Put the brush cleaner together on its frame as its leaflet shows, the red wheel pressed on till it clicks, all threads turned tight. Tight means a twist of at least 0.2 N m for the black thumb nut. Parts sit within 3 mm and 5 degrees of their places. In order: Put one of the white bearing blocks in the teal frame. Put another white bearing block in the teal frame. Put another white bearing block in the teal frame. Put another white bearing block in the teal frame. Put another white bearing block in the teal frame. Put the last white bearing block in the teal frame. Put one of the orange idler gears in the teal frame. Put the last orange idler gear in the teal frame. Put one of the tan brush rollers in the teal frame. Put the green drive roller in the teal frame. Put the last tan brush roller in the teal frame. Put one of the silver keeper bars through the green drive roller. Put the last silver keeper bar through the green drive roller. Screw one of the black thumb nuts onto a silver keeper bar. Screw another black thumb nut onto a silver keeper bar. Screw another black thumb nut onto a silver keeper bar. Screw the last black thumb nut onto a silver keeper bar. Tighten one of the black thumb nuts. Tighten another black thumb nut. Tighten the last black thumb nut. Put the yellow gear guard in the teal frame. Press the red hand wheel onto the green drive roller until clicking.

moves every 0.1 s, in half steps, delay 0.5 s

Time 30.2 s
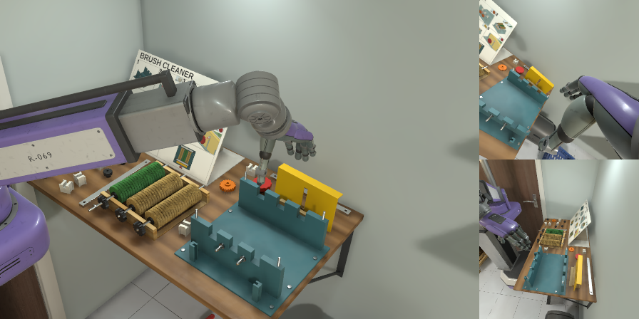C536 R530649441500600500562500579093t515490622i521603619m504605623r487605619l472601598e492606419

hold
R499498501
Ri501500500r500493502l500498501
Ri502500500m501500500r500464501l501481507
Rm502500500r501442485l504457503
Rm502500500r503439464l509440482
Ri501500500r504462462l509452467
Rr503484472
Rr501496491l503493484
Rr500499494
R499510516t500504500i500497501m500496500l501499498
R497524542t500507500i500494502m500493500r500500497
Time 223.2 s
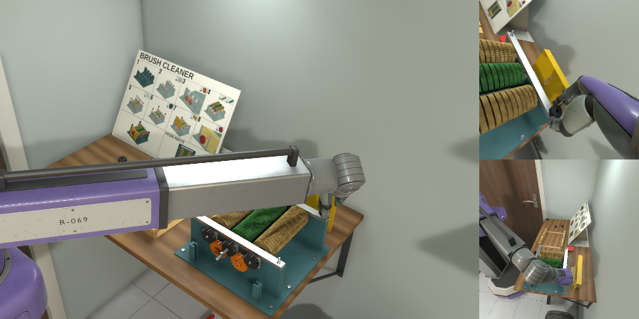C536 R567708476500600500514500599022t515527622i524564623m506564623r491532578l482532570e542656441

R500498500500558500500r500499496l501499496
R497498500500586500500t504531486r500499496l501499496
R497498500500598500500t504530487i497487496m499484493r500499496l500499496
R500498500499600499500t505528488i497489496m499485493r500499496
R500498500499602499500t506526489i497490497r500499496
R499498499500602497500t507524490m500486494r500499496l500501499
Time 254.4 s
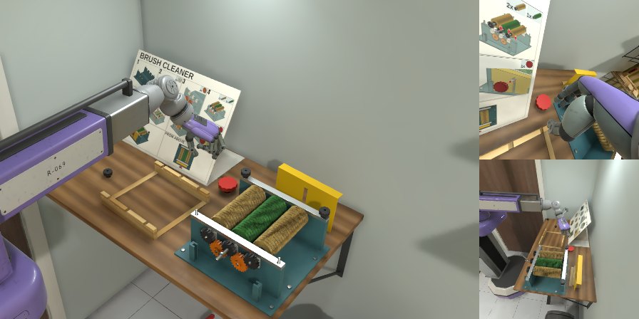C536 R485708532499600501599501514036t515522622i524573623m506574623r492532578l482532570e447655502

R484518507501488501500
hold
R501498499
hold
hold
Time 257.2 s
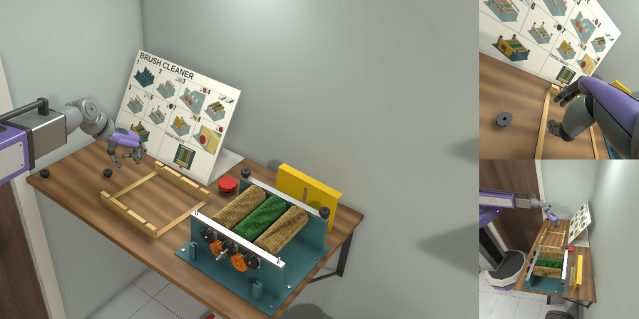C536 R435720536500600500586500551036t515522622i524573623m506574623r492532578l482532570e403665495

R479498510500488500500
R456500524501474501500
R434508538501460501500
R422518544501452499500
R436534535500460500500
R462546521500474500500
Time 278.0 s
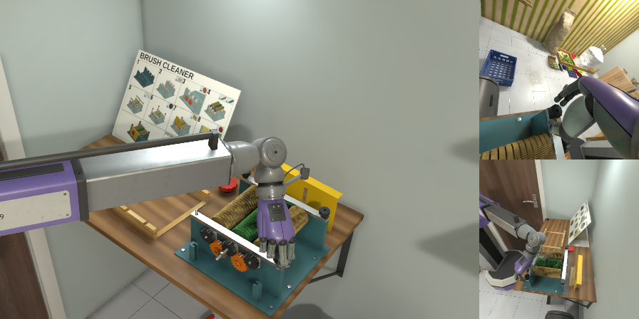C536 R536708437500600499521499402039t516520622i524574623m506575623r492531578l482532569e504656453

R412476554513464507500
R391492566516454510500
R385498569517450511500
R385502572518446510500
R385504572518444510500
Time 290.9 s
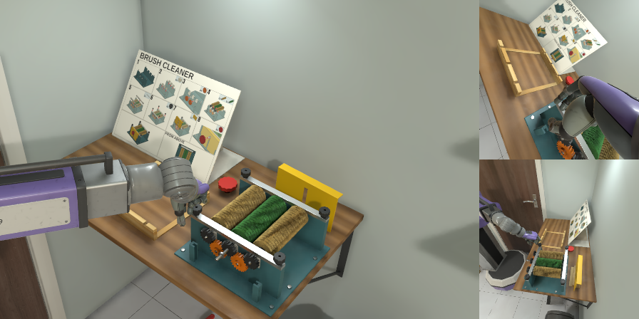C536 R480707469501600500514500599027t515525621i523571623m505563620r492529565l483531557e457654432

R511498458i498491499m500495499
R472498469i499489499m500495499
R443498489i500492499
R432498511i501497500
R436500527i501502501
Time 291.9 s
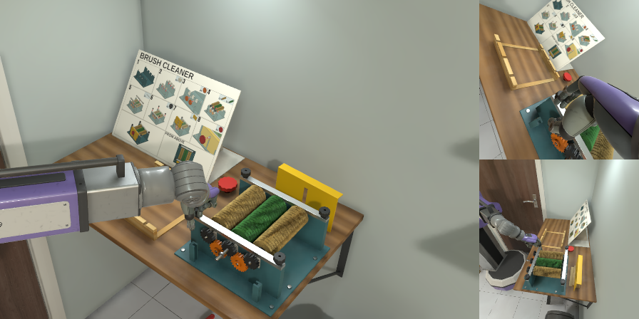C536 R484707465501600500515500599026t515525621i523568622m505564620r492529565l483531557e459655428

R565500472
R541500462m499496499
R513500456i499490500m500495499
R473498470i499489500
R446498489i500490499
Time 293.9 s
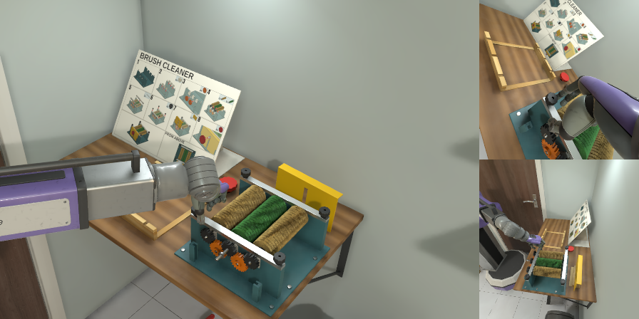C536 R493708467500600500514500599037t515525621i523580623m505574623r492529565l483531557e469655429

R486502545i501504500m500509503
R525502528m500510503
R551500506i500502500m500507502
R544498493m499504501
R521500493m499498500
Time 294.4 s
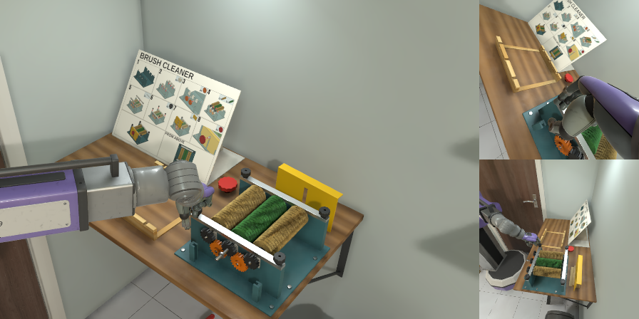C536 R481707467501600500515500599026t515525622i522568623m505563620r492529565l483531557e457655430

Rm499495500
Rm500494499
Rm500493499
R513500493m500493498
R533500487i499497500m500492498
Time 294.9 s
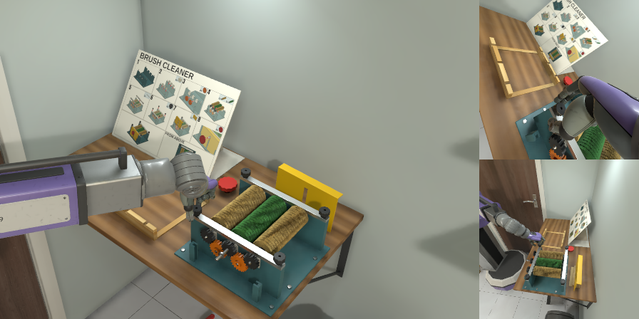C536 R487708471500600500514500599035t515525621i524574623m505577624r492529565l483531557e464655433

R540500477m500492498
R531500469i498492499m500497499
R510498465i498490499m500501500
R493498467i499490499
R475498477
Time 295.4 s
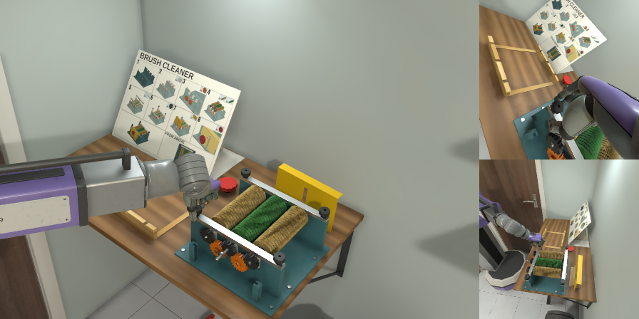C536 R489708471500600500514500599035t515525621i524578623m505571623r492529565l483531557e466655433

R460500489i501499500m500501501r499500500l500500501
R448498501t500499500i501503500m501502500r499500503l500500506
R445498513i501504500m501502500l500500505
R455500525r500500503l499501504
R470502538m501507502r500501503l500500502
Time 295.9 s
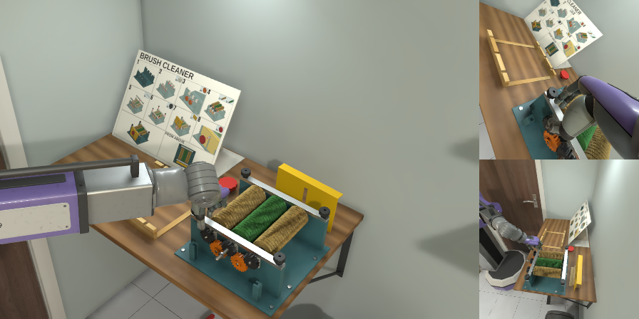C536 R491708464500600500514500599029t515525621i522568622m505569622r492529565l483531557e468655427

R490502538m501509503r500501503l500500502
R507500533m500511503l500500502
R524500518m500506502r500501502l500500502
R540498503m500500501r500501503l500500504
R541498501m500497500r500501503l500501505
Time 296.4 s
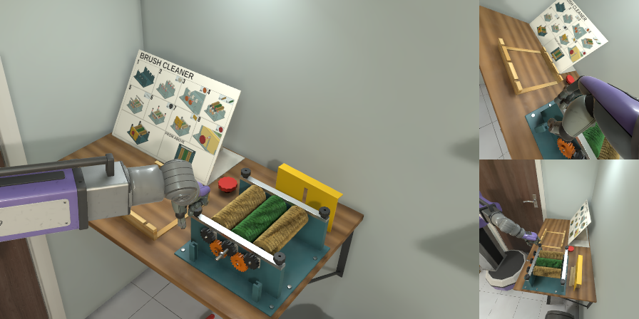C536 R480708468501600500514500599029t515524621i523572622m506565620r492529570l482532562e457655430

R525498511
R508498514m499495498
R500498508m500499499r500500501
Rl500500501
Rr500500501l500500502
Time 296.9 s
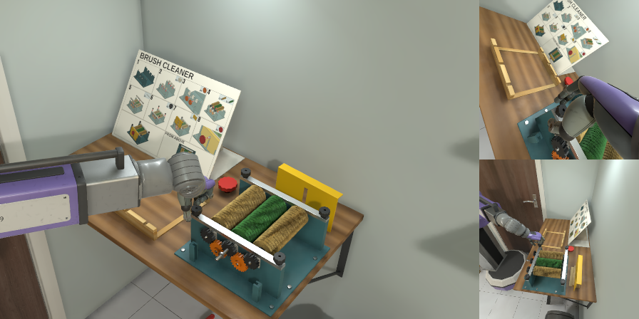C536 R487708472500600500514500599035t515524621i523572622m507576624r492531575l482531566e463655434

hold
Ri501501500m500499500r499500501l500500502
Rt500504500i501498500m500496500
Rt500508500i500494500m500492500
Rt500510500i500491500m500491500
Rt500503500i500491500m500496500
Rt500497500i500498500m500501500
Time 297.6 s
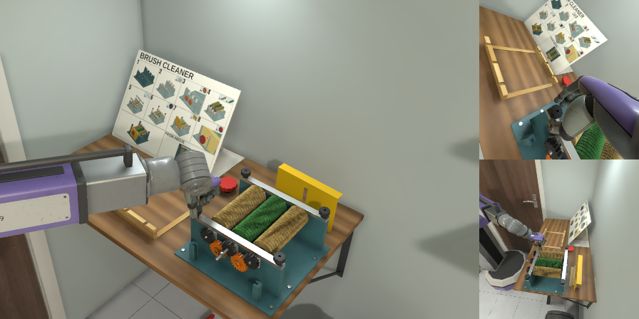C536 R488708474500600500514500599033t515524621i523572622m506572622r492531577l482532570e465655436

Rt501507498m500496499
Rt502520493i498495498m499490496r501499497l501500498
Rt503525490i498491497m499487495r501499496l502499496
Rt503524491i499491498
R500498500500506500500i499490498r500499496l502500496
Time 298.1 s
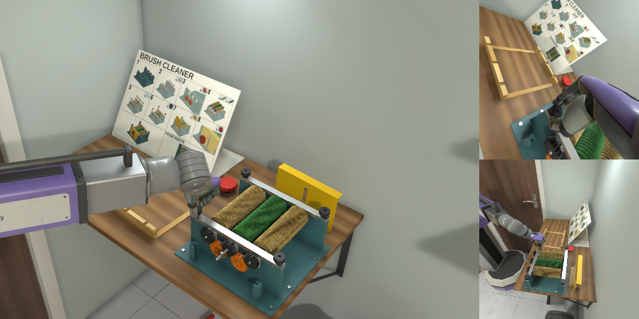C536 R488708474500600500514500599023t515527622i524565623m506566623r491531578l481532570e465655436

R500498500500540500500t503526489i499489497m500486494r500499496l502500496
R500498500500576500500t503529487i498488496m500484493r500499496l501500496
R500498500500596500500t503527488i498489497m500485494r500499496l501499496
R500498500501598499500t504529487i498489497m499484493r500499496l500499496
R499498499500600497500t506530486i497488496m499483492r500499496
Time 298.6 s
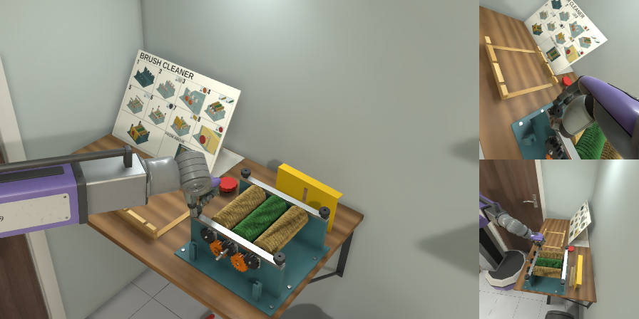C536 R488708474500600500515500599019t515530622i524564622m506564623r492530574l483531566e464655436

R501498499499602499500t507530486r500499496l500500498
R501498499499602499500t509530486i497488496m499482492r500500496l500501498
R501498496499600499500
R501498496499602499500
R501498496499596499500t513529487r500501497
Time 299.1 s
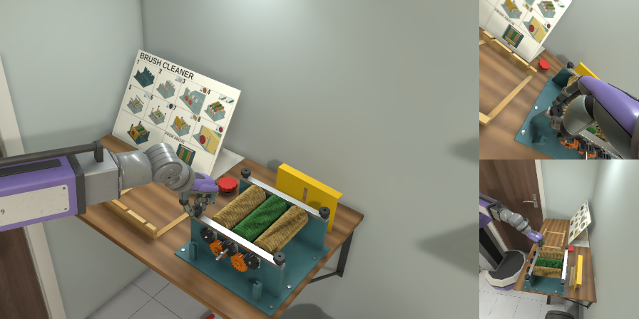C536 R487708474499600500579500562018t511531621i524563622m506565623r492528569l483530559e447655441

R500496494499564499500
Rt516529487
R500496500500506500500t516529487m499486494
Rt516528487m500487494
R500498500t516527487m500488494
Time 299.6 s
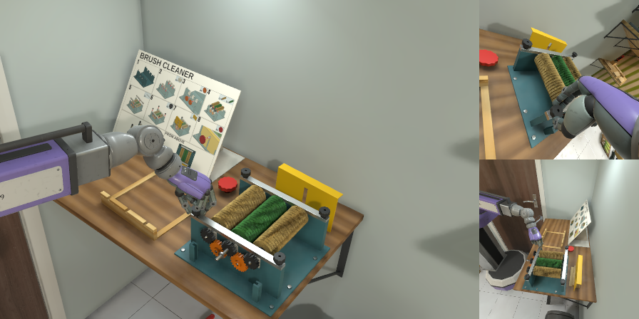C536 R488708475500600500598500481017t507532620i524563622m506565623r492528565l483531557e441655459

Rt509514495i499494498m500494497r500500499
Rt499500500i500499500m499500500r500500501
Ri500501500m499500500r499500500
Rt500499500m500501500r500500499
Ri500501500r500500499
Rt502499500i500501500m500501500
Rt502495500i500505500m500505500r500500501
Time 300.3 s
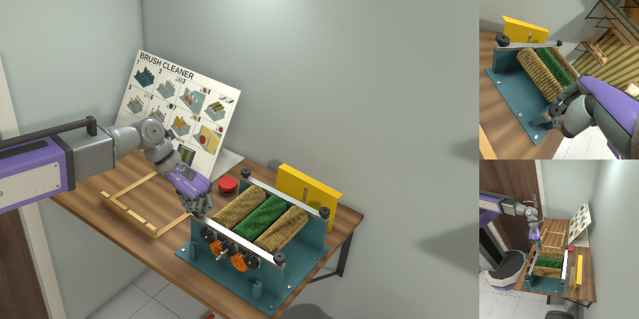C536 R488708474501600500595499469017t509532621i524564622m506562622r493529564l483531557e441655462

Rt505491500i500509501m500508500r500500503l500500502
Rt506493501m501507500r499501509l500500509
Rt505497500l500500506
R500498500500476500500t503500501m501501500r499501506l499501509
R499500501500434500500i500499499r500501503
R499500501501400501500i500498499r500501503l500501506
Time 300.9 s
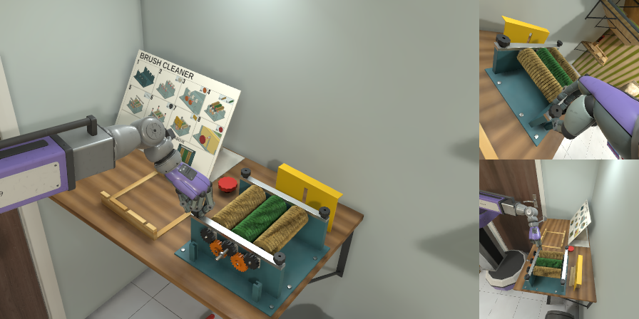C536 R488708474500600500595500469026t509527621i524569622m505567623r493529565l483531557e441655462

R497498500501384501500i500498500r500501503l500501502
R500494497501406499500l500501502
R501494496503452497500
hold
hold
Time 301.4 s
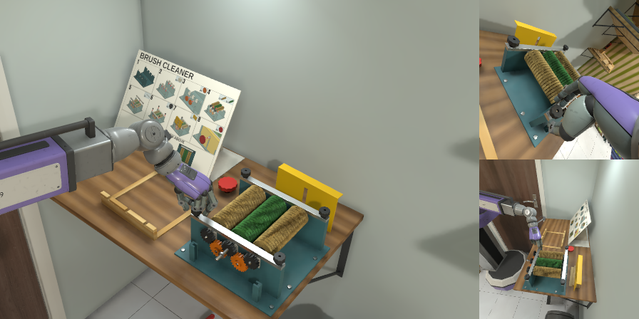C536 R488708475500600499600500496036t514522622i524574623m507572623r492530575l482531568e441655454

R500500500
hold
hold
Rt500504500i500496500m500497500
Rt500508500i500493500m500494500
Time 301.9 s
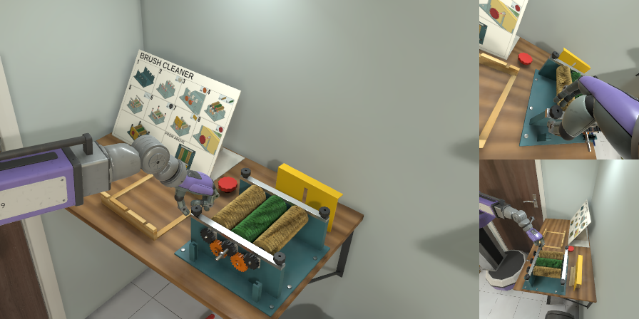C536 R488708475500600500589500547035t515522622i524573623m507572623r492531578l482532570e444655444

Rt500510500i500491500m500491500
Rt500505500m500496500
Rt500499499i500495499m500495500
Rt501512496i499495499m499495498r500500498l501500500
Rt503524490i498490497m499489495r500499496l501499496
R499498499t503525490i498490497l502499496
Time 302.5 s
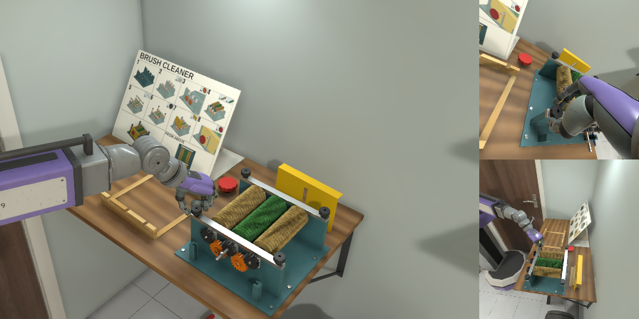C536 R488708475500600500589500546023t515528623i524566623m507567623r492531578l482532570e444655444

R499498499500520500500m500489496r500499496l502499496
R500498500500556500500t502523492r500499496l502500496
R501498499500566500500r500499496l501499496
R501496499499540499500t505523491i498490497m499486494r500499496l501499496
R501498496499514499500t508524491i498491498r500499496l500499496
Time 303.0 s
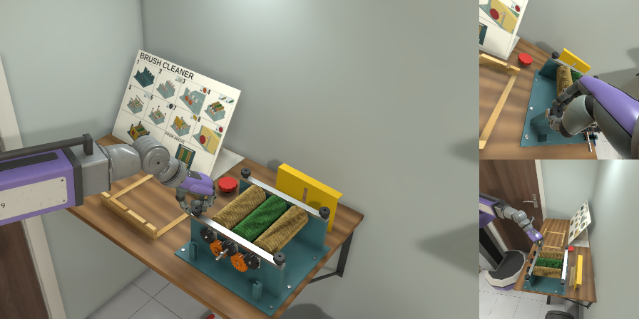C536 R487708475500600500589500546018t515530621i524562622m506565622r492530575l482531567e444655444

Rt510526489i498490497m498484493r500499496
Rt510529487i497489497m498483492r500499496
R501498496500504500500t511529487r500499496l500501498
R500498497500528500500m499484493r500500496
R503498497500548500500t511528487i498488496
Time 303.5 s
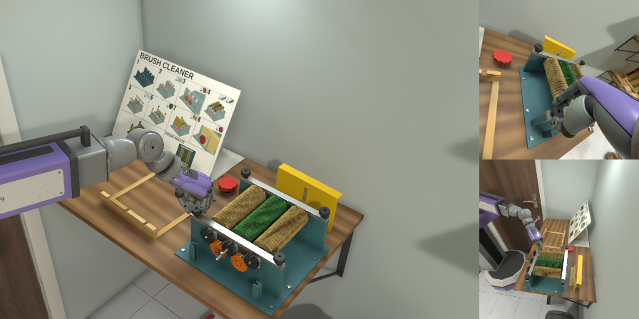C536 R488708475500600500599500514018t510531621i524561622m507566623r492529570l484530561e441655452

R503498497500540500500
Rt512527488m500485494r500501498
hold
hold
R501498496501528501500t515526489i497490498
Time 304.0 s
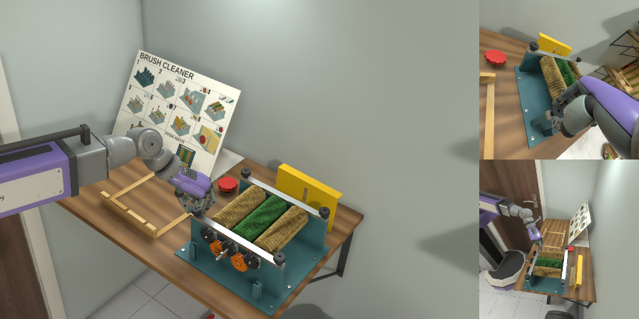C536 R488708475501600500600499497017t510531621i524561622m505565622r492528565l483531557e440655456

R501498496501552501500
R501498499500544500500
R501498499t516524490m500487495
Rt510519493i497494498m500490496r499500498l501500500
Rt508516494i498496499m500491497
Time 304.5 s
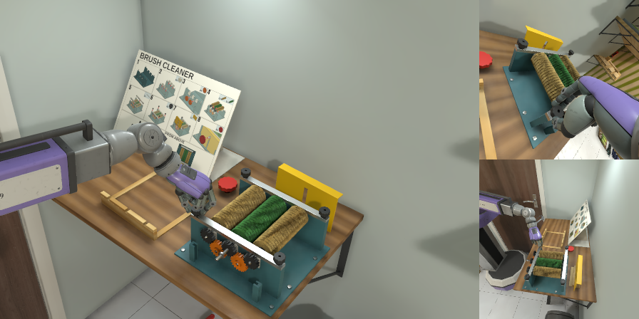C536 R488708475500600500599500485017t509531621i525561622m506565623r492529564l483531557e441655459

Rt501512496i498497499m500492497
Rt498505499i499499500m500496499r500500499
Rt498499500i501500500m501500500r500500501l500500501
Rt499499500m500501500
Rt499499500i500501500
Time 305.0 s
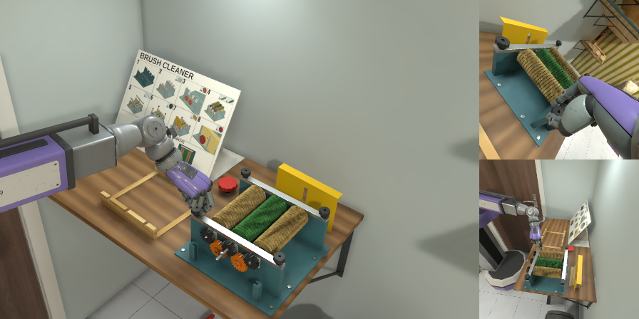C536 R488708475501600500594499466014t522533621i524559622m505566623r492529564l483531556e442655464

Rt499499500i499501500m500501500r500500499
Rt499499500i499501501r500500499
Rt498495500i499505501m500505500r500501500
Rt496491500i500515501m500508500r500501506l500501504
Rt494491500i500518500l500500508
Rt496495500i500507500r499500503l500499508
Rt498499500i499499499m501500500r499502507l500501508
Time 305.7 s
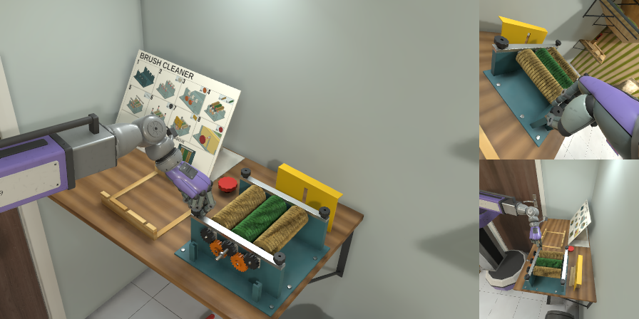C536 R488708475501600500594499466020t521530622i524562623m506568623r492529565l483531557e442655464

Ri499495499m501498500r499502507
Rl500502505
Ri500499500
R500484497
R500458497500498503500l500500502
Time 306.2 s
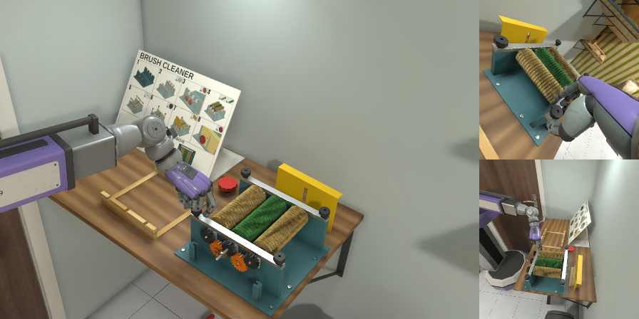C536 R488708475501600500594500466039t516521622i524575624m506575623r492530572l482530565e442655464

R520444483499486510500
R552448462496468521500
R578462445496452530500
R585476438497440531500
R581486439500434525500
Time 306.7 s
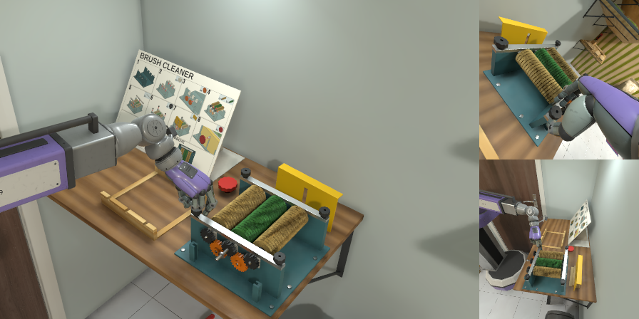C536 R488704475500600500594500466037t516521622i523573623m507573623r491532578l482532570e442652463

R575492442506430520500
R571494443510428513500
R568496443511426506500
R566498445514428497500
R565502443517430492500
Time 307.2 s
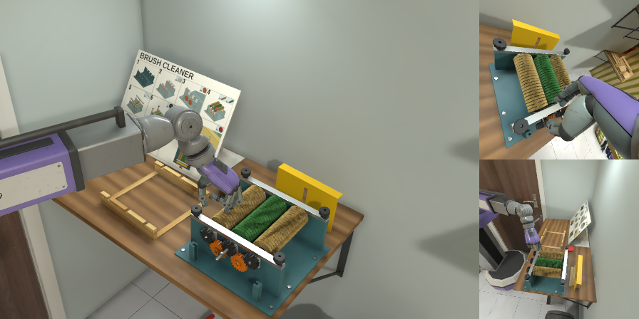C536 R504696462479597493597521507037t516521622i523573623m507573623r491532578l481532571e466641448

R565506443520432486500
R566510439521434479500
R558520445520444477500
R544534456516458482500
R527534473510472487500
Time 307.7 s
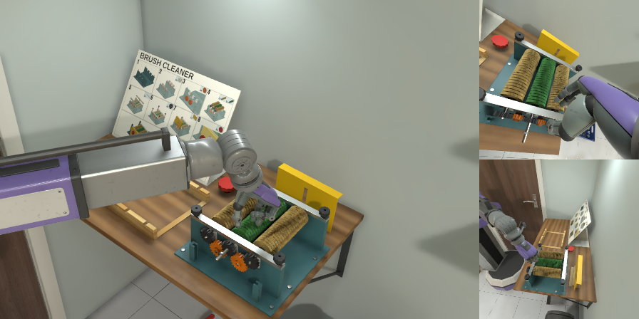C536 R522695448481598489573521564037t516521622i523573623m507573623r491532578l481532571e489641426

R511518489
hold
hold
hold
R497508500
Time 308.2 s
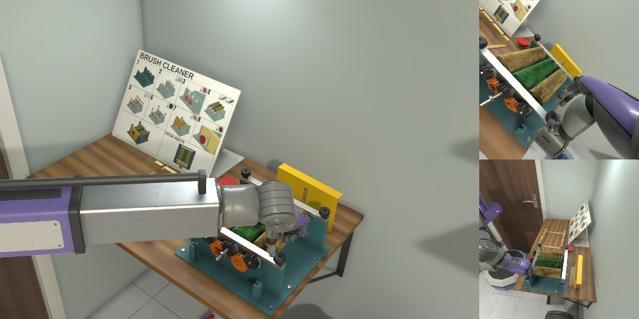C536 R535702437499600499540501591037t516521622i523573623m507573623r491532578l481532571e503650407

R497520500
R497526500
R497522500
R497514500
hold
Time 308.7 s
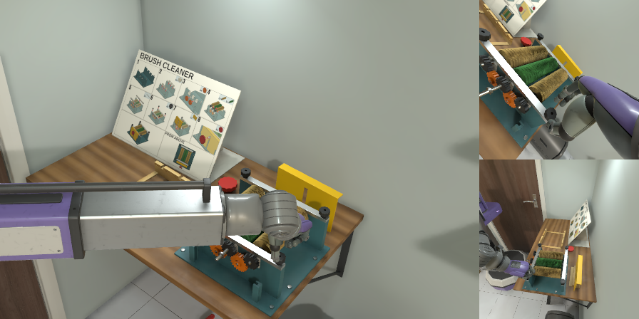C536 R536703437500600500539500592037t516521622i523573623m507573623r491532578l481532571e503651406

hold
hold
Rt499503500i500495500m500496500
Rt499507500i500491500m500492500
Rt500510500i500493500m500490500
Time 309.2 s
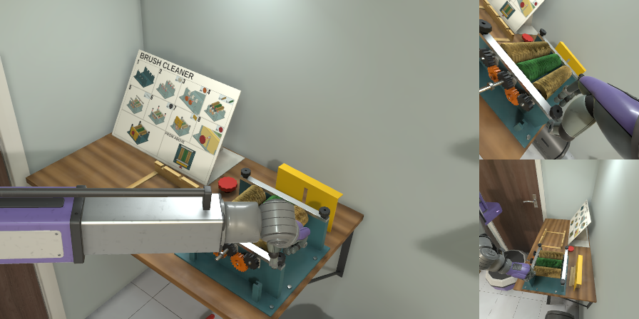C536 R535708437500600500539500592037t516521622i523573623m507573623r491532578l481532571e503655407

Rt500510500i500493499m500494500
Rt500504500i500495499m500499499
Rt501510497i499493499m499493497r500499498l501500499
Rt502519492i498489498m499487495r500499496l502499496
Rt503522491i498488497m499486495
R499498501500518500500t502523491i498487497m499485495r500499496l502500496
R500498500500550500500r500499496l502500496
